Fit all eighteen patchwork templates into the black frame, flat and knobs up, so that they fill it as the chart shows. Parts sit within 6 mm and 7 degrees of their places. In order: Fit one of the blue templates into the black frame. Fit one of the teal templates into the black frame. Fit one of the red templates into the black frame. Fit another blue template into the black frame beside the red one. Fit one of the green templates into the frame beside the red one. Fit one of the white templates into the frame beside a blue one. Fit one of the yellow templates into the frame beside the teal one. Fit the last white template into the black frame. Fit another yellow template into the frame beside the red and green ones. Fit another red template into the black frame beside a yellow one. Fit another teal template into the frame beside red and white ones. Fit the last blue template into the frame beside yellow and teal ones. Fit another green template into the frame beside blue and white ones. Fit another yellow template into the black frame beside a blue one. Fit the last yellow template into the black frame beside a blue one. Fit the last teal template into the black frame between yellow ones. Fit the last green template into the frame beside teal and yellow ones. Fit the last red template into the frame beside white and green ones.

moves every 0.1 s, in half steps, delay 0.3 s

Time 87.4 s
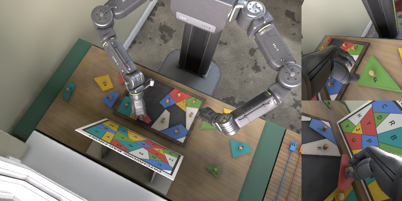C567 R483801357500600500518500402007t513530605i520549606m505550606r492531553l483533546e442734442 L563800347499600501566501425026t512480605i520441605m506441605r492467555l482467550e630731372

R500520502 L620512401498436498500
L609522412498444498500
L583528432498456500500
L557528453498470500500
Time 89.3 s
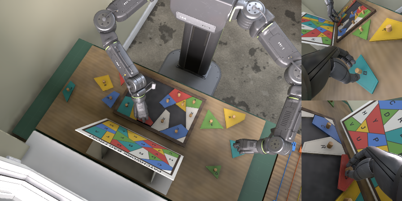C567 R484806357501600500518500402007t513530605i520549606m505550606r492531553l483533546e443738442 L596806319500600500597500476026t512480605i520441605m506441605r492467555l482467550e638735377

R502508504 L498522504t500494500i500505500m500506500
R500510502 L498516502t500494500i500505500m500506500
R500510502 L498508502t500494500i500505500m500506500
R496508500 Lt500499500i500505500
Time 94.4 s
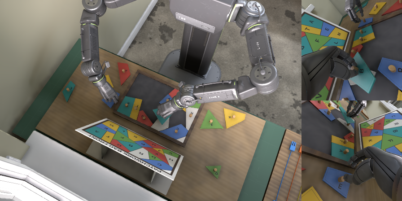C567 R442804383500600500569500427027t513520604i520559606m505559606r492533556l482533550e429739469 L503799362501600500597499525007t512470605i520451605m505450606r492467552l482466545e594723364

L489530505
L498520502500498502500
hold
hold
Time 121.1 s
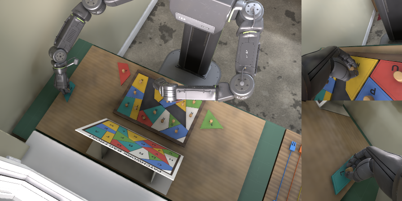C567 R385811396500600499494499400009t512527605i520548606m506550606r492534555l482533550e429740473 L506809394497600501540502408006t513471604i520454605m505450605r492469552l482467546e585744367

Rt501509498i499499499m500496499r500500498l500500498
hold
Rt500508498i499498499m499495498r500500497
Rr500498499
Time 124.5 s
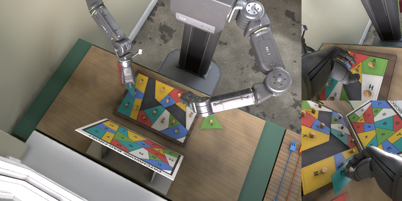C567 R471798398499600501518501402007t513529605i520546605m505550606r492531553l482533548e427727478 L540800370499600500549501413026t513480604i520441605m505441605r492466556l482467549e618736368

R536528506 L567530456e519506510
R514520503 L536520477e508506505
hold
L504502498
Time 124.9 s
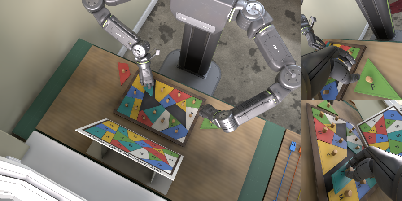C567 R491803399500600500524500403007t513529605i520546605m505550606r492531553l482533548e430733466 L560803355499600501554501416026t513480604i520441605m505441605r492466556l482467550e629736372

hold
hold
hold
hold
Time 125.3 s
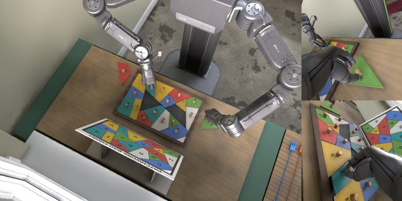C567 R493806399500600500524499403007t513529605i520546605m505550606r492531553l482533548e430735465 L565806352500600500555500416026t513480604i520441605m505441605r492466556l482467550e631737373

hold
R498500504 L498500502
hold
R498500504
hold
L500498502
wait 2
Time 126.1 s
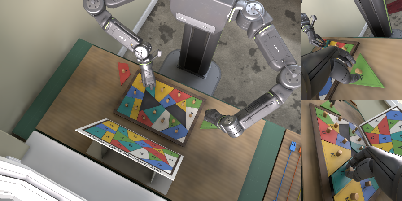C567 R492806399500600500524499403007t513529605i520546605m505550606r492531553l482533548e430735465 L565806352500600500555500416026t513480604i520441605m505441605r492466556l482467550e630737372

R500502500498498502500 L500510504t500495500i500504500m500505500
R500506500496496504500 L502520504498498502500
R500510502 L502526504t500495500i500504500m500505500
R500510502 L502522502t500496500i500504500m500505500
R500512502498500502500 L500516502t500496500i500504500m500505500
R500512502 Lt500496500i500504500m500506500
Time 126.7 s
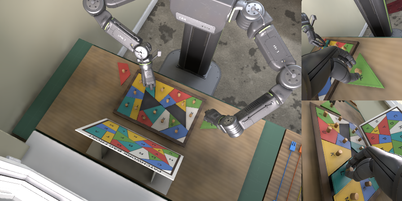C567 R492807399499600499525499403007t513529605i520546605m505550606r492531553l482533548e430736465 L565807352500600500555500416020t513477605i520444605m505445606r492466556l482467550e630738373

R501508506 Lt500495500i500505500m500506500
R503504508 Lt499500500i500505500m500501500
Lt500501500i500505500
R504500504 Lt500496499i500501500m500503499
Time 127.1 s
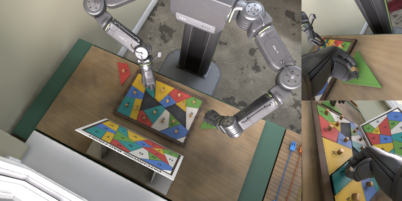C567 R492809399498600497526498403007t513529605i520546605m505550606r492531553l482533548e430738465 L565811352499600500555500417010t513472605i520449605m505451606r492466556l482467550e630739373

Lt501490497i499501499m500506498r500500499l500500499
Lr500500497l500500498
Li499502499
Lt500492498i499503499l501500498
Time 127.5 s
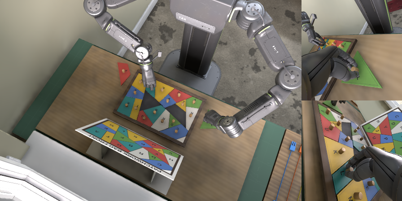C567 R492809400498600497526498403007t513529605i520546605m505550606r492531553l482533548e430738465 L565811353499600500555500417008t513473605i520452606m505452606r492466556l482467550e630739373

Lm500504498r500502499
hold
hold
Lr500501500
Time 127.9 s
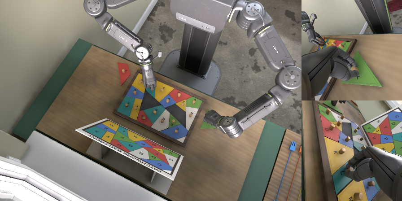C567 R493809400498600497526498403007t513529605i520546605m505550606r492531553l482533548e430738465 L565811352499600500555500417007t513471605i520451605m505452606r492466553l482467547e630739373

Lr500501500
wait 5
R500500502t500504499i500499500m500497499 L500486502
Rt499500500i500499500m500499500 L498470504500498500500
R500502502t500499500i500501500m500501500 L489452507500490498500
Rt500498500i500502500m500502500 L473444511500476498500
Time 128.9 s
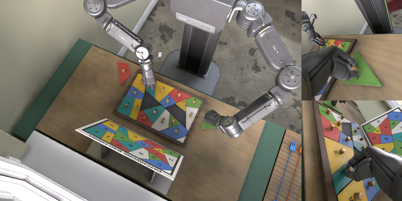C567 R493809400498600497526498403007t513529605i520546605m505550606r492531553l482533548e430738465 L565811352499600500555500417007t513471605i520451605m505452606r492469553l483467547e630739373

Rt500498500i500503500m500503500 L448444519502454500500e512476503
R500498502t500497500i500503500m500503500 L423452529502434500500e510478503
R500484502t500492500i500511500m500508500r500501501l500500501 L402468537500416500500e500480498
R500468504t500494500m500506500r500502502 L390482539500404500500e491482493
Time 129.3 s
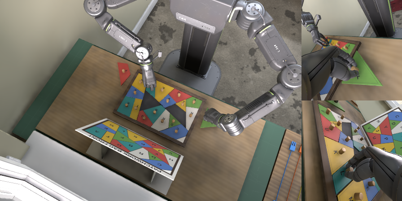C567 R493810400498600497526498403010t512527605i520547606m505551606r492531553l482533548e430739465 L562803353500600499562499421007t513471605i520451605m505452606r492469553l483467547e632736373

R491454507502502498500l500500501 L385492541500402502500e475480486
R483446512504504498500r500502502l500500501 L387494541500402504500e458476478
R459456526504508496500r500501501 L389496543499406506500e444486474
R436470540504512496500 L391496544499408506500
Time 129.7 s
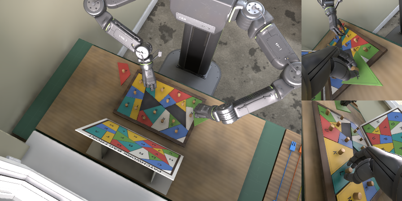C567 R492807400498600497526498403025t512520605i520557606m505558606r492532554l482533549e430736466 L546799359503600499591497459007t513471605i520451605m505452606r492469553l483467547e631732372

R406486557502518498500 L387496545499408506500
R380496573502524500500 L383496543497402506500
R367508581502526500500 L377494542495398506500
R370518580500526500500 L375494542495394506500e330552487
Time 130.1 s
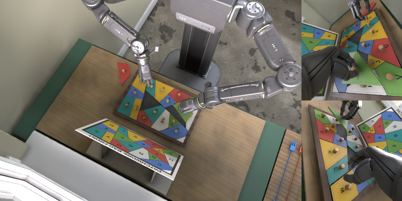C567 R485800404500600500521500402027t512520605i520559606m505559606r492533555l482533550e427731478 L529799365503600501599497512007t513471605i520451605m505452606r492469553l483467547e620732368

R391526570500522500500 L377500542496394504500e305522499
R418530552500516500500 L379510542498396504500e287488517
R448524533500510500500 L394518538496408502500e294452534
R476514516500506502500 L415526530496424500500e321440547
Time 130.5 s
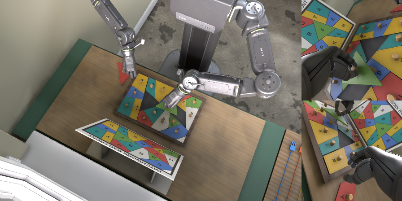C567 R466801416500600500508500400027t512519605i520559606m505559606r492533555l482533550e427730499 L512799371502600501582498558007t513471605i520451605m505452606r492469553l483467547e602739365

R493506507 L442528520494446499500e369452545
L467526511496468500500e416474536
L485520505e456492522
L496512502498494500500e481496510
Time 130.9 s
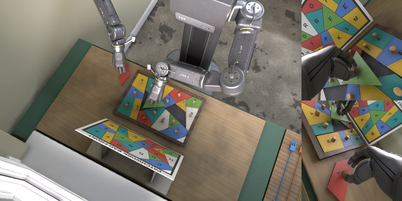C567 R455806423500600500501500400027t512519605i520559606m505559606r492533555l482533550e429731510 L492802378501600502536498593007t513471605i520451605m505452606r492469553l483467547e564732371

hold
hold
hold
R502498500
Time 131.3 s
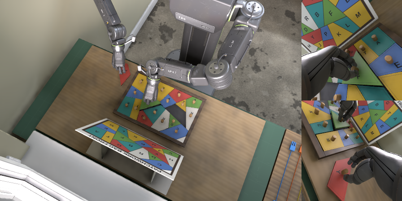C567 R455806423500600500500500400027t512519605i520559606m505559606r492533555l482533550e429731510 L489806379501600500527499596007t513471605i520451605m505452606r492469553l483467547e559731374

hold
hold
R504498498 L504500500
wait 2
L504498500
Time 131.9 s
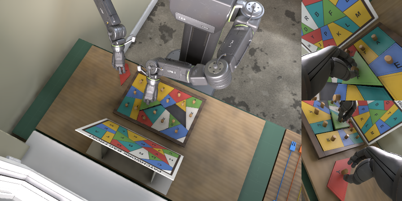C567 R455806423500600500500500400027t512519605i520559606m505559606r492533555l482533550e429731510 L489806379501600500527500596007t513471605i520451605m505452606r492469553l483467547e559731374

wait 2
R502510500502500500500t500506500i500494500m500494500 L502500500498502500500e494494503
R504522502 L502504502496506498500e487488507
R504528502t500506500i500494500m500493500 L502508502
R504524502t500506499i500494499m500493499 L504510502e487488507
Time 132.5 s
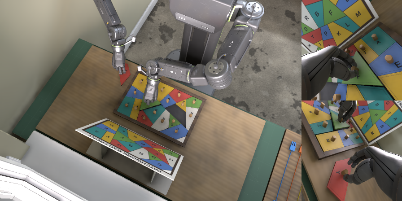C567 R455806422500600500500500400027t512520605i520558606m505559606r492533555l482533550e429731509 L489806379501600500527500596007t513471605i520451605m505452606r492469553l483467547e559731374

R502516500t500505500i500494500m500493500 L504510500
Rt500505500i500494500m500494500 L504510500
Rt500499500i500495500m500500499 L502506500
Ri500495500 L502504500
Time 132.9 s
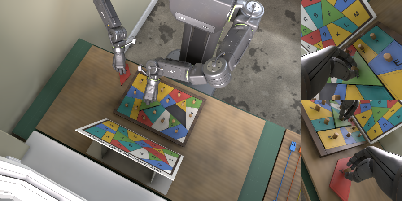C567 R455810423500600501500501400011t512527605i520550605m505550606r492533555l482533550e428732507 L489808379502600498529501596007t513471605i520451605m505452606r492469553l483467547e557729375

Rt501508498i499498499m500495498
Rt501511497i499498498m500493498r500500498l501500498
hold
Rr500500497
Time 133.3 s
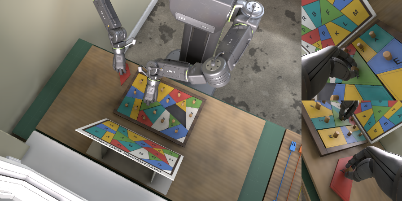C567 R455811422500600501500501400009t512526605i521546606m505549605r492533555l482533550e428733507 L489809379502600498529501596007t513471605i520451605m505452606r492469553l483467547e557729375

Rl500500498
Rt501508498r500500498
Rm500496499r500498499
hold
hold
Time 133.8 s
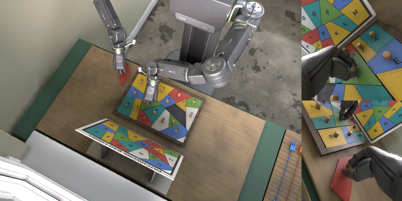C567 R455811422500600501500501400007t513528605i520546605m505548606r492533552l482533547e428733507 L489809379502600498529501596007t513471605i520451605m505452606r492469553l483467547e557729375

Rr500499501
Rt500508498
Rm500496499
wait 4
L502500500t500496499i500502499m500502499
Lt500501500i500501500m500501500
Li500499500m500499500
Lt500501500i500498500m500498500
Lt500502500i500497500m500497500
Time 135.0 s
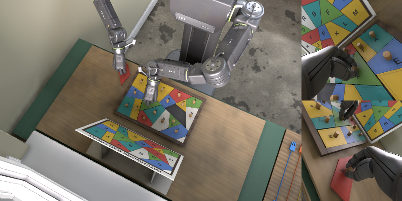C567 R455811422500600501500501400007t513528605i520546605m505549607r492531553l482533546e428733507 L489809379502600498529501596007t513472605i520451605m505451606r492469553l483467547e557729375

R502498502 Lt500503500i500497500m500497500
R502486502 L502486502t500508500i500492500m500491500r500499501l500500501e494480501
R504472498 L504470500t500506500m500492499r500498502e493456505
R515454489500496500500e500486500 L512452497502500502500l500500501e508448499
